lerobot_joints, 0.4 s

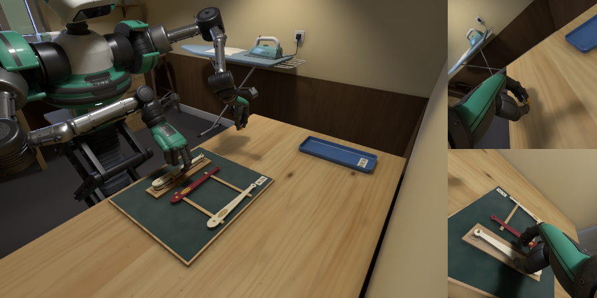R joints 75 28 -79 114 -147 92 -100, 477 4 67, 0 0 -100, 100 0 0, 33, tips 15 23 124, 24 71 126, 6 71 125, -10 40 66, -21 39 59. L joints 123 43 -130 101 84 -98 150, 490 305 87, 0 2 -100, 14 -99 -2, 11, tips 15 -33 124, 24 -58 126, 6 -59 126, -10 -41 61, -21 -40 56. Torso joints 218. Base. Camera 981 -398 508, -54 66 -52, 78 63 -1
{"right_j1.pos": 74.9, "right_j2.pos": 27.8, "right_j3.pos": -79.2, "right_j4.pos": 114.3, "right_j5.pos": -146.6, "right_j6.pos": 91.9, "right_j7.pos": -100.1, "right_grip.pos": 34, "right_thumb_x.pos": 14.7, "right_thumb_y.pos": 22.7, "right_thumb_z.pos": 124.2, "right_index_x.pos": 24.0, "right_index_y.pos": 70.6, "right_index_z.pos": 125.7, "right_middle_x.pos": 6.3, "right_middle_y.pos": 70.8, "right_middle_z.pos": 125.3, "right_ring_x.pos": -9.7, "right_ring_y.pos": 39.9, "right_ring_z.pos": 65.7, "right_little_x.pos": -20.9, "right_little_y.pos": 39.3, "right_little_z.pos": 59.5, "left_j1.pos": 123.4, "left_j2.pos": 43.1, "left_j3.pos": -129.9, "left_j4.pos": 101.4, "left_j5.pos": 84.4, "left_j6.pos": -97.9, "left_j7.pos": 150.0, "left_grip.pos": 11, "left_thumb_x.pos": 15.0, "left_thumb_y.pos": -32.7, "left_thumb_z.pos": 124.3, "left_index_x.pos": 23.8, "left_index_y.pos": -58.4, "left_index_z.pos": 125.6, "left_middle_x.pos": 6.4, "left_middle_y.pos": -58.6, "left_middle_z.pos": 125.7, "left_ring_x.pos": -9.9, "left_ring_y.pos": -41.1, "left_ring_z.pos": 61.3, "left_little_x.pos": -21.4, "left_little_y.pos": -40.4, "left_little_z.pos": 55.7, "t1.pos": 217.5, "forward.pos": 0.0, "left.pos": 0.0, "turn_left.pos": 0.0}

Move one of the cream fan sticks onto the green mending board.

{"right_j1.pos": 74.7, "right_j2.pos": 27.9, "right_j3.pos": -79.6, "right_j4.pos": 115.1, "right_j5.pos": -146.7, "right_j6.pos": 92.5, "right_j7.pos": -99.5, "right_grip.pos": 34, "right_thumb_x.pos": 14.9, "right_thumb_y.pos": 22.6, "right_thumb_z.pos": 124.2, "right_index_x.pos": 23.2, "right_index_y.pos": 70.9, "right_index_z.pos": 125.7, "right_middle_x.pos": 6.3, "right_middle_y.pos": 70.9, "right_middle_z.pos": 125.3, "right_ring_x.pos": -9.7, "right_ring_y.pos": 39.8, "right_ring_z.pos": 65.7, "right_little_x.pos": -20.7, "right_little_y.pos": 39.3, "right_little_z.pos": 59.6, "left_j1.pos": 123.4, "left_j2.pos": 43.1, "left_j3.pos": -129.9, "left_j4.pos": 101.4, "left_j5.pos": 84.4, "left_j6.pos": -97.9, "left_j7.pos": 150.1, "left_grip.pos": 0, "left_thumb_x.pos": 15.4, "left_thumb_y.pos": -36.2, "left_thumb_z.pos": 122.9, "left_index_x.pos": 23.1, "left_index_y.pos": -56.5, "left_index_z.pos": 125.2, "left_middle_x.pos": 6.0, "left_middle_y.pos": -57.9, "left_middle_z.pos": 125.1, "left_ring_x.pos": -9.9, "left_ring_y.pos": -41.1, "left_ring_z.pos": 61.2, "left_little_x.pos": -20.9, "left_little_y.pos": -40.4, "left_little_z.pos": 55.3, "t1.pos": 217.5, "forward.pos": -0.1, "left.pos": 0.2, "turn_left.pos": 0.0}
